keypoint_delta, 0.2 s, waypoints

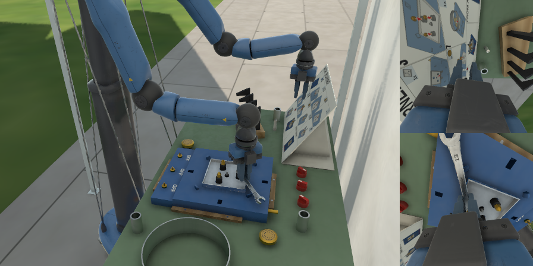R 135 691 862, 1 100 0, -95 1 -31, 12. L 405 584 1252, 0 100 0, -91 0 41, 21. Base. Camera 768, -1 52 85, 100 1 0

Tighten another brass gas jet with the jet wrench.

R498500500489500493510500505 L501500500500500500500500499 B500500500
